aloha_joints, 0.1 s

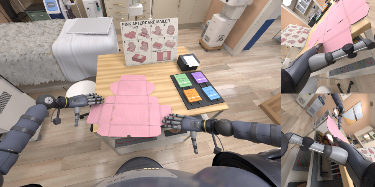R joints -7 82 -49 117 -16 11 38, 309 -260 841, 31 17 -93, 26 93 26, 96, tips 122 2 32, 27 143 97, 5 155 100, -18 147 95, -38 124 85. L joints 17 46 -24 89 84 -61 -71, 504 268 853, 18 -6 -98, -27 96 -10, 96, tips 122 -1 31, 26 -145 94, 3 -156 99, -18 -145 98, -39 -125 82. Torso joints 780. Base. Head -8 54. Camera 121 -11 1482, 58 -8 -81, -14 -99 0
[0.288, 0.800, -0.427, 1.560, 1.465, -1.057, -1.238, 1.00, 0.122, -0.001, 0.031, 0.026, -0.145, 0.094, 0.003, -0.156, 0.099, -0.018, -0.145, 0.098, -0.039, -0.125, 0.082, -0.124, 1.428, -0.858, 2.046, -0.276, 0.196, 0.664, 1.00, 0.122, 0.002, 0.032, 0.027, 0.143, 0.097, 0.005, 0.155, 0.100, -0.018, 0.147, 0.095, -0.038, 0.124, 0.085, 0.780, 0.000, 0.000, 0.000, -0.141, 0.944]

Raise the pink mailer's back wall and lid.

[0.211, 0.843, -0.408, 1.645, 1.426, -1.006, -1.159, 1.00, 0.122, -0.001, 0.031, 0.029, -0.141, 0.100, 0.009, -0.153, 0.103, -0.018, -0.144, 0.098, -0.038, -0.125, 0.083, 0.153, 1.400, -1.070, 1.995, -0.521, 0.243, 0.928, 1.00, 0.122, 0.000, 0.032, 0.027, 0.143, 0.097, 0.004, 0.151, 0.104, -0.018, 0.148, 0.094, -0.038, 0.124, 0.085, 0.779, 0.000, 0.000, 0.000, -0.141, 0.944]
